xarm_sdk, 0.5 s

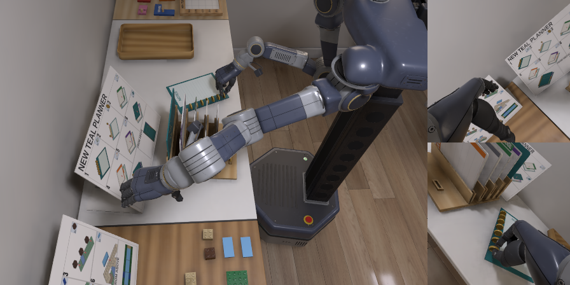R 420 -109 27, 7 4 -100, 88 48 8, 0, tips 15 39 124, 17 53 126, 6 45 63, -10 43 56, -22 41 51. L 542 543 347, 0 0 -100, -100 1 0, 96, tips 15 12 123, 21 -106 124, 4 -106 125, -13 -107 122, -28 -104 102. Base. Camera 393 879 1075, 3 -57 -82, -99 -11 4
right.set_servo_cartesian([419.5, -108.7, 27.2, 175.6, -0.2, 118.6])
right.set_gripper_position(0)
right.move_thumb(15.4, 38.9, 124.0)
right.move_index(16.8, 53.1, 126.0)
right.move_middle(6.4, 44.8, 62.8)
right.move_ring(-10.1, 43.2, 55.7)
right.move_little(-21.8, 41.4, 50.9)
left.set_servo_cartesian([541.6, 542.8, 347.2, 179.9, 0.0, -90.4])
left.set_gripper_position(850)
left.move_thumb(15.1, 12.0, 123.1)
left.move_index(21.1, -105.7, 124.2)
left.move_middle(4.0, -106.2, 125.3)
left.move_ring(-12.5, -106.9, 121.5)
left.move_little(-28.1, -104.4, 102.2)
base.move(0.0, 0.0, 0.0)

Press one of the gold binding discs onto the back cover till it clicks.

right.set_servo_cartesian([419.3, -109.2, 22.5, 175.6, -0.1, 118.6])
right.move_thumb(17.8, 49.8, 120.1)
right.move_index(18.5, 41.2, 121.8)
right.move_middle(6.3, 44.8, 62.7)
right.move_ring(-10.4, 42.7, 55.8)
right.move_little(-21.2, 40.9, 51.8)
left.set_servo_cartesian([541.5, 542.8, 347.2, 179.9, 0.0, -90.4])
